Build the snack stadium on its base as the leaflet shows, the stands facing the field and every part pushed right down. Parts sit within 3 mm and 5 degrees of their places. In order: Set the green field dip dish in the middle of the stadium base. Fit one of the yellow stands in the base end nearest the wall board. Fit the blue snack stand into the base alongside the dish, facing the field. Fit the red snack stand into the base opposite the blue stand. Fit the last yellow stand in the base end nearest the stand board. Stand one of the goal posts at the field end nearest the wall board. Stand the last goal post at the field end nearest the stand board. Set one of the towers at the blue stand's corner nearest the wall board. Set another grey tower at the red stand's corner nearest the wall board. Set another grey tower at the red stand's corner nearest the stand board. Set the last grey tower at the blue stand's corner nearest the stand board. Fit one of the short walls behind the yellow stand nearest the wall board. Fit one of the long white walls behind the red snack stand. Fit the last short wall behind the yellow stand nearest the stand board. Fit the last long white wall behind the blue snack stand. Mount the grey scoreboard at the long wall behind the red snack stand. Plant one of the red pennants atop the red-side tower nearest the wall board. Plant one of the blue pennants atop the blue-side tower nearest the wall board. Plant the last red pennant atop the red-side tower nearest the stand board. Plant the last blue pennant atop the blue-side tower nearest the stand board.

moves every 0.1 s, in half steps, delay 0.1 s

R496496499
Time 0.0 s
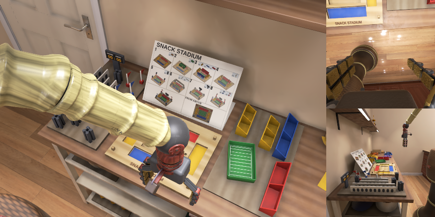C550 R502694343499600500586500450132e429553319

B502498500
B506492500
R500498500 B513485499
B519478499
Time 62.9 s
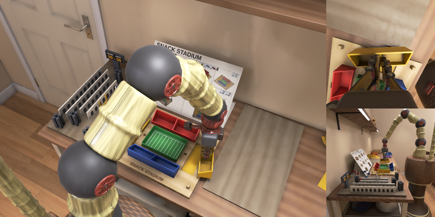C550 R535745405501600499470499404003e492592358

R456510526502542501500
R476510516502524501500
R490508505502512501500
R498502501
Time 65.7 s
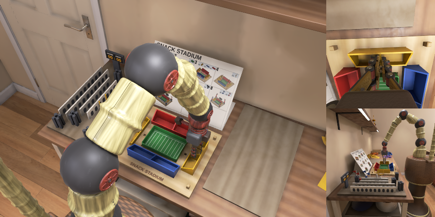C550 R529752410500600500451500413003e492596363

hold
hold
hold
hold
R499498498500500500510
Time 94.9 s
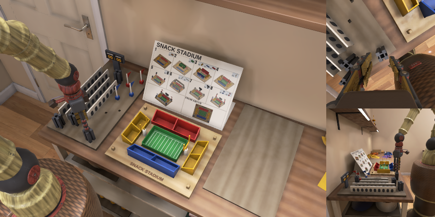C550 R415735436501600500547499411048e400580377

hold
R505496497
hold
R503498497
hold
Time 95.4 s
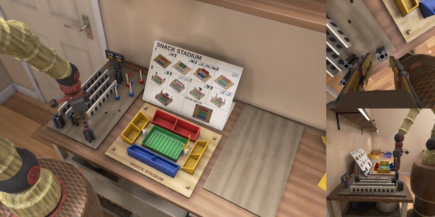C550 R416735436500600500547500411048e400580377

hold
R501496496500498500500
R501496496500492500500
R502496494500478500500
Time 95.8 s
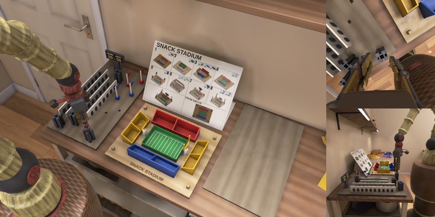C550 R416735436501600500548499412048e400580377

R502496494500466500500
R504496495500462500500
R504496495500462500500
R502496494500474500500
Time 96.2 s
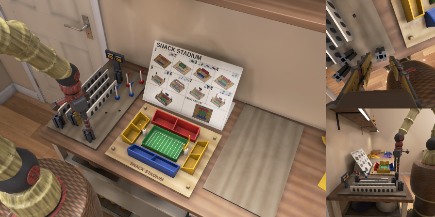C550 R416735436501600500568499426048e400580377

R502496494500486500500
R501496496
hold
hold
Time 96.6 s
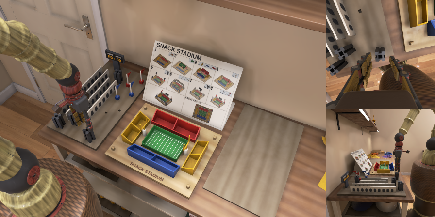C550 R416735435501600500575499433048e400580376

hold
R501502498
R501508498500498500500
R501522498
R501534498
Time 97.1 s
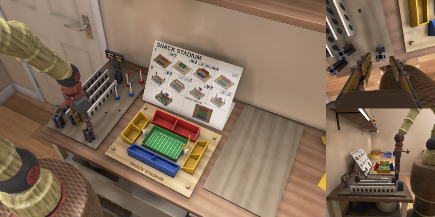C550 R416736435501600499575499434048e401581379

R501542498
R501540498
R501526496502500501500
R501512496
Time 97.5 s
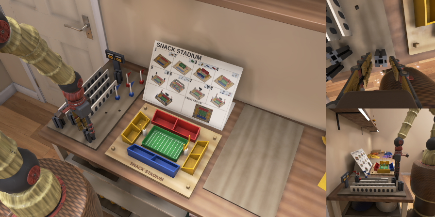C550 R416745436500600499575499434048e402585385

hold
hold
R501496498500500500460
R501498498500500500460
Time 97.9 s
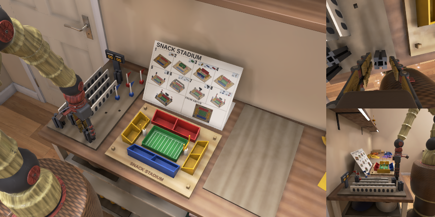C550 R416746435500600500575500434048e403585387

R501498498500500500460
hold
hold
R501496496500500500460
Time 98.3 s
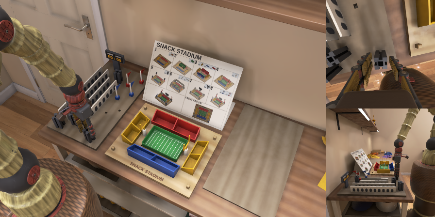C550 R416747436500600499575499434041e403585387

R501496496500500500460
hold
R501498498
hold
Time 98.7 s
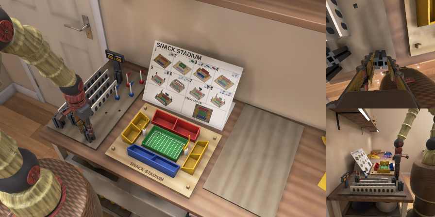C550 R417746435500600499575499434031e403585387

hold
hold
R504478495
R509460492502498501500
R523458486502496501500
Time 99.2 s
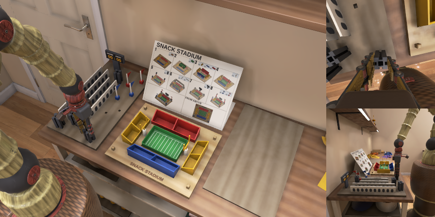C550 R417744435500600500575499434031e402583383

R538468478500492500500
R557476470498488499500
R572484463498486499500
R577490459499484498500
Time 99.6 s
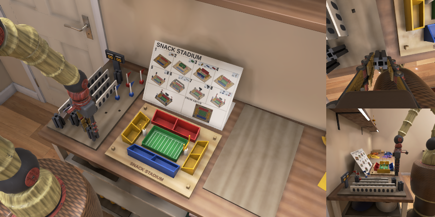C550 R424738431500600500579501439031e403581377

R575494460499484498500
R562498467499486498500
R547502475499490498500
R528504484499494498500
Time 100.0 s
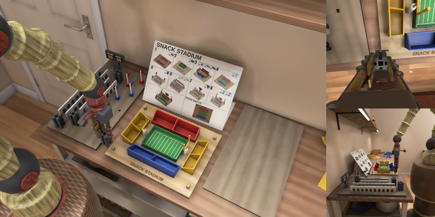C550 R441737423499600500586501449031e409581374

R513502491
R506500495501498498500
hold
hold
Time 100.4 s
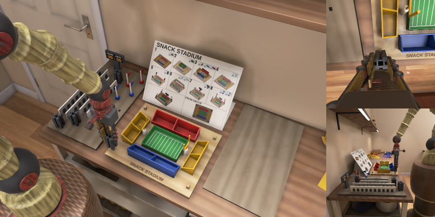C550 R444738421500600500587500450031e410581374

hold
R500500500
R498502499
R499504498
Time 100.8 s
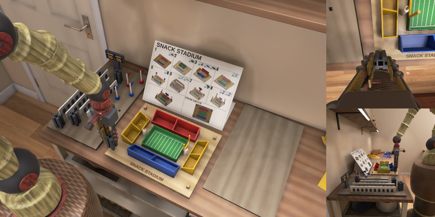C550 R443739421500600500587500451031e410582375

R499506496
R501508496
R501508498
R501508498
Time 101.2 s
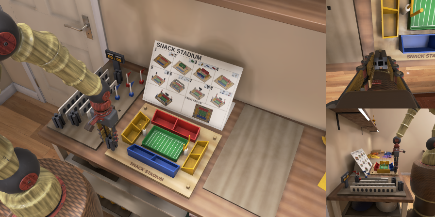C550 R443741421500600500587500450031e411582376

R501506498
R499506498
R499506498
R501508498
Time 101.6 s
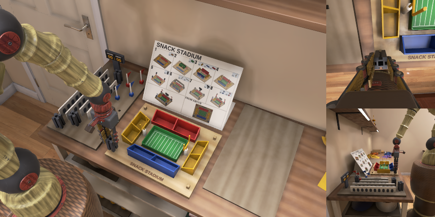C550 R443743421500600500587500451031e412583378

R501508498
R501508498
R501508498
R501506498
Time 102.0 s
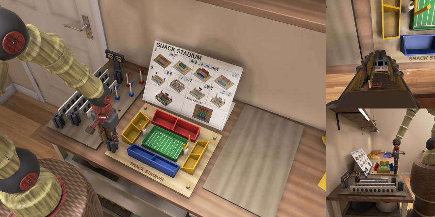C550 R443745421500600500587500450031e413584379

R501506498
R501508498
R501498498
hold
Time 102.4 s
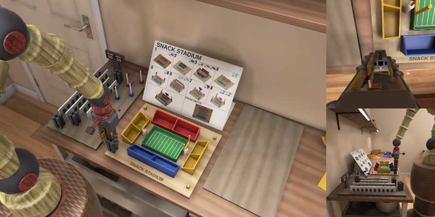C550 R443745421500600500587500450031e414585380

hold
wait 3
R501498498500500500512
hold
hold
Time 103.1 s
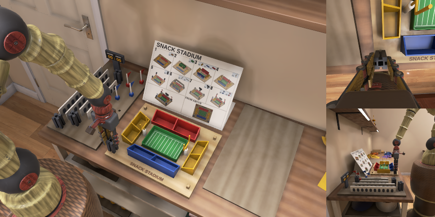C550 R443745421500600499587500451031e414585380

hold
hold
hold
R499494496
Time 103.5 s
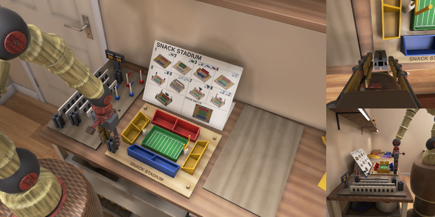C550 R443746421500600500587500451043e414585380

R499482496
R501470498
R501462498
R499460498
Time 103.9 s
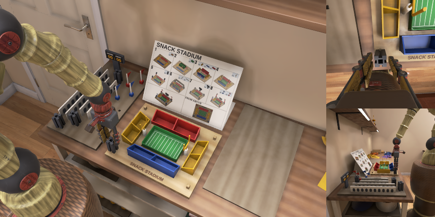C550 R443742421500600500587500451043e412583378

R496464499500504500500
R491470503500508500505
R481476515500518500500
R465484527500530500500
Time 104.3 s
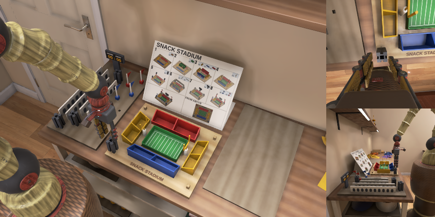C550 R442735422500600500585500447043e408580372

R443490541500546500500
R427492555501562502500
R414496563501572502500
R405498569501580502500
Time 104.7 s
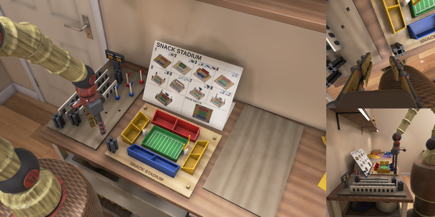C550 R427733434501600499552499415048e403580376

R402500573501582502500
R405502569503580503500
R412502563503576503500
R422502556503568503500
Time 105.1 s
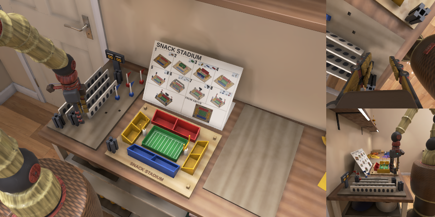C550 R407734450502600499495499400048e398582386

R441502543501552502500
R458502529501536502500
R477500514503520503500
R490498505503510503500
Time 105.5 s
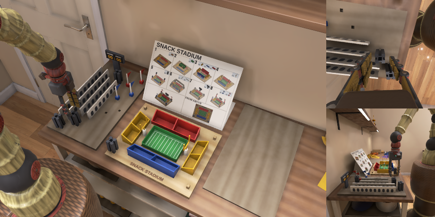C550 R397735458501600499468499405048e395584391

hold
hold
hold
R501498498
R501502498
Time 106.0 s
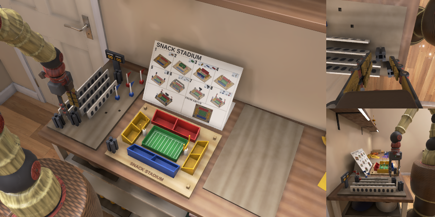C550 R397735458500600500465500406048e394584392

R501508496500498500500
R501522496
R501534498
R501542498
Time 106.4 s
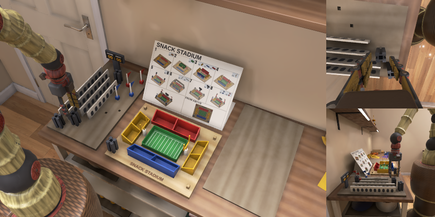C550 R397739458500600500466500406048e395586396

R501538498
R501526496
R501512496
hold
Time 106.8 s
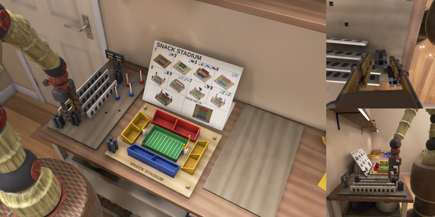C550 R397746458500600499466499406048e395590400

hold
R501496498500500500460
R501498498500500500460
R501498498500500500460
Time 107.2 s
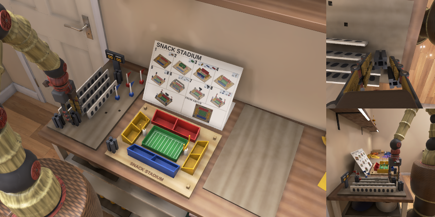C550 R397747458500600499466500406048e395590400

hold
hold
R501496498502500501460
R501496498502500501466
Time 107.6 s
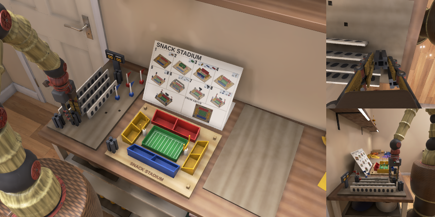C550 R397747458500600499466500406031e395590400

R501496496500500500500
hold
hold
hold
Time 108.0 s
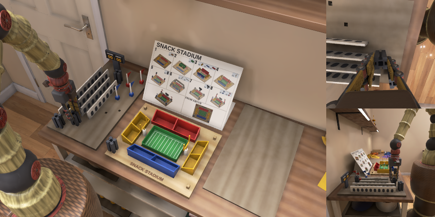C550 R397747458500600500466500406031e395590400

hold
R502472499
R509446499
R524424503500502500500
R540416506
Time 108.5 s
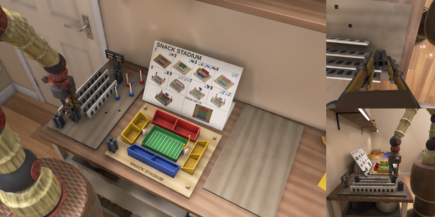C550 R399737459500600500466500406031e395585394

R564420516500504500500
R584434520498506499500
R599454524498506499500
R609472527499508498500
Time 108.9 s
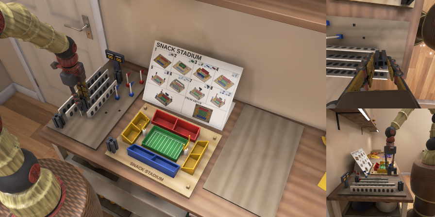C550 R413724462499600500463500407031e399582388

R613490528501508498500
R613500526501506498500
R613512526501506498500
R613520526501508498500
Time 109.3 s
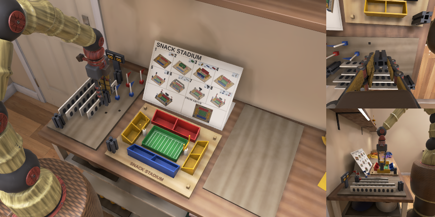C550 R440724469499600500458499409031e411585395

R613528526501508496500
R611532526501506496500
R604534523501506498500
R594534522501506498500
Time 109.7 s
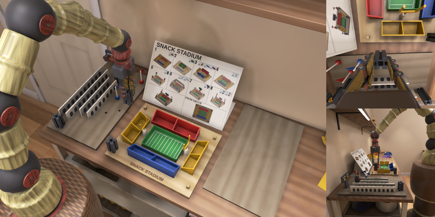C550 R460730474499600499454499411031e420591403

R573534516
R551530510501504496500
R529524502
R513516500
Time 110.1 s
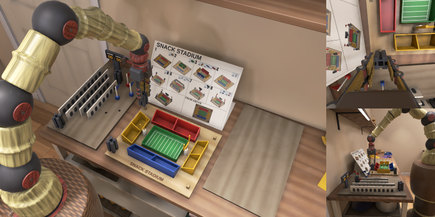C550 R475737477500600499450499413031e431599410

R504508499
hold
hold
R499498498
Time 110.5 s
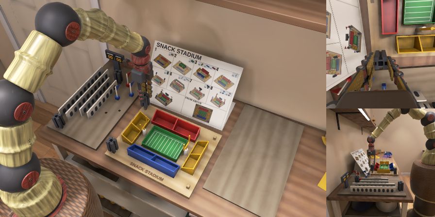C550 R476739478500600500450500413031e432600411

hold
hold
hold
R499498498
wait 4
R499500496
R499504496
R501506496
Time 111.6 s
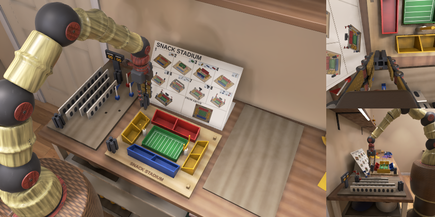C550 R475740477500600499450500413031e432601411

R501506498
R501506498
R501506498
R501506498
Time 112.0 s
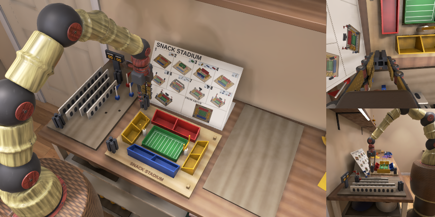C550 R475742477500600499450500413031e432602412

R499508498
R499506498
R501506496
R501506496
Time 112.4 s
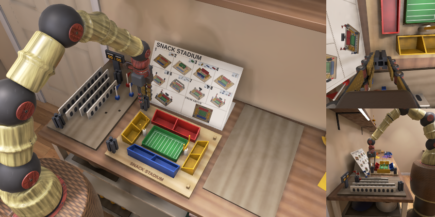C550 R475744477500600500450500413031e433603413

R499508498
R499506498
R501506498
R501508496
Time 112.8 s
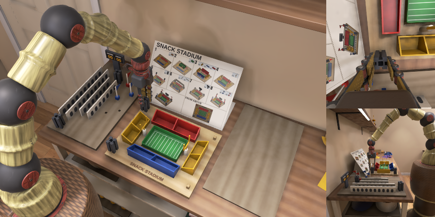C550 R475746478500600499450500413031e433604413

hold
R499508496
hold
R501498498
hold
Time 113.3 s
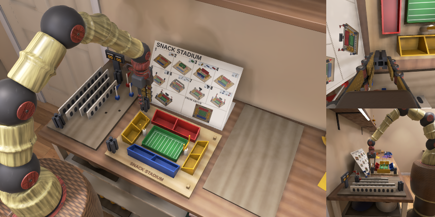C550 R475746478500600500450500413031e433604414

hold
hold
hold
hold
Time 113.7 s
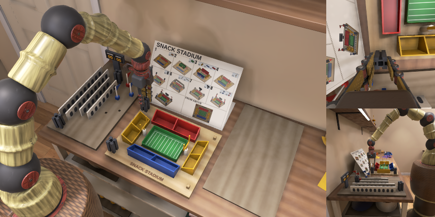C550 R475746478500600500450500413031e433604413

R499498496500500500512
hold
hold
hold
hold
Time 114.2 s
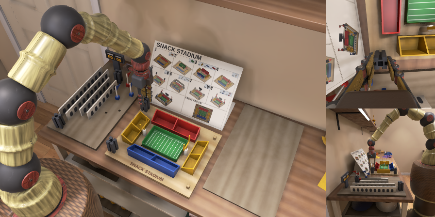C550 R475746477500600499450500413038e433604413

hold
R501492498
R501478498
R501464498
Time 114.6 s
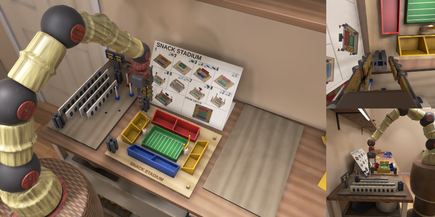C550 R475745477500600499450500413043e433603413

R498454499
R492452506500498500500
R483456520500496500500
R473466534499492502500
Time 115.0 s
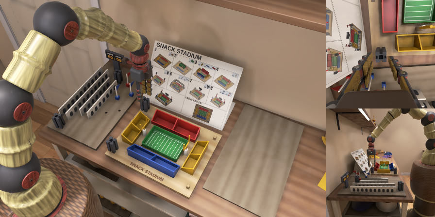C550 R474735480501600500452500412043e430599410

R458472554499486502500
R446478573500482500500
R434486584500480500500
R429490593502480501500
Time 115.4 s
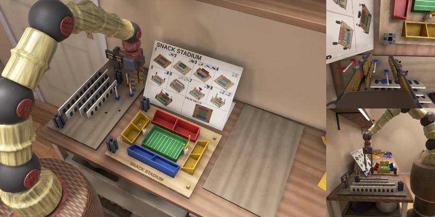C550 R463731495500600499463499407043e425601417

R427496595502478501500
R430500592502478501500
R436504585502480501500
R444506575502482501500
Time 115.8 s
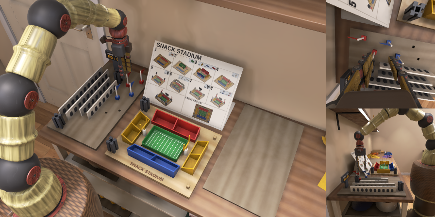C550 R448732516501600499478499402043e419609429

R456508555501486502500
R470508537501492502500
R486506519502496501500
R494504506
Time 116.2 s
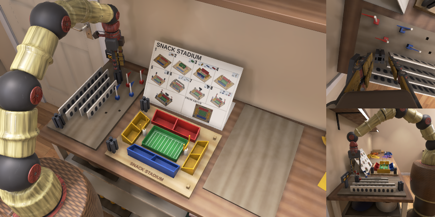C550 R441734526500600499485499401043e416614436

R498502499502498501500
hold
R501498498502500501500
hold
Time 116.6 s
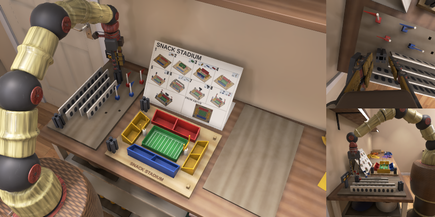C550 R441735526500600499486499401043e416615436

R501496496
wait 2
R501496496
hold
R501494496
hold
